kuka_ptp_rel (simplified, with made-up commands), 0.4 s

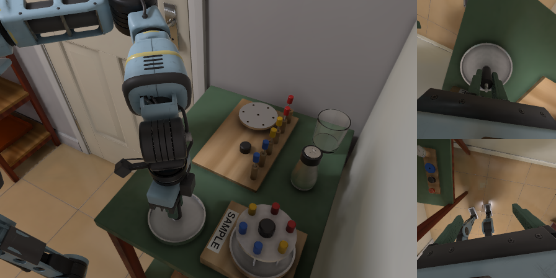R joints 20 -1 -15 114 0 -115 15, 359 -166 765, 0 0 -100, 0 -100 0, 110. L joints 112 29 -111 105 87 -71 -114, 452 119 896, 0 0 -100, 15 99 0, 21. Torso joints 462. Base. Camera 564 -221 1474, -8 68 -73, 99 10 -1

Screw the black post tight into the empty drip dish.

R: PTP_REL {A1 -0.08, A2 0.02, A3 0.01, A4 0.05, A5 0.01, A6 0.03, A7 0.00}
L: PTP_REL {A1 0.61, A2 -0.01, A3 -0.55, A4 -0.02, A5 0.87, A6 0.52, A7 -13.29}
L: GRIP(33.2)
